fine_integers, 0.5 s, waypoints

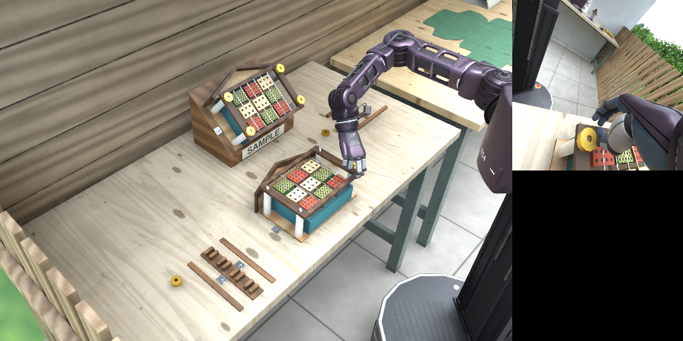R 422 -121 120, -1 0 -100, -25 97 0, 10, tips 6 41 95, 20 64 105, 6 63 105, -8 34 55, -18 33 50. Base. Camera 719 924 1076, -1 -74 -67, -100 2 0
42162,-12080,11973,3981,-31106,-4,995,613,4079,9539,2010,6356,10524,555,6312,10481,-810,3379,5508,-1800,3296,4994,0,0,0

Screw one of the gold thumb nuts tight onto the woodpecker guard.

42064,-13840,13988,3821,-31157,20,4913,1088,776,10363,2008,6362,10522,553,6330,10486,-815,3462,5444,-1781,3298,5006,-20,-108,-40
